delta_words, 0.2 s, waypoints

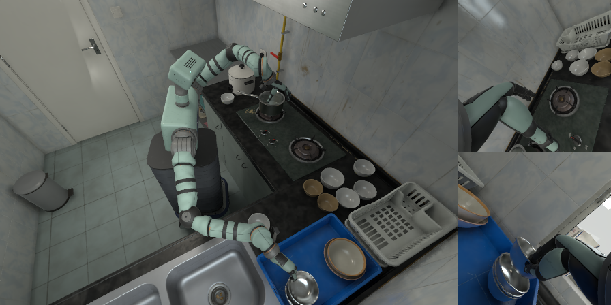R 192 934 157, 32 88 -36, 57 -48 -66, 0, tips 14 33 104, 19 41 105, 4 41 105. L 212 658 879, 0 100 0, -100 0 -5, 81, tips 13 10 103, 18 -89 104, 3 -90 105. Base. Camera 1061, -4 77 64, 100 5 0

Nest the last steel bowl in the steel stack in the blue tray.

R left 2 near 7 tipaway 0t505525488i497483492m500491495 L right 0 B500500500
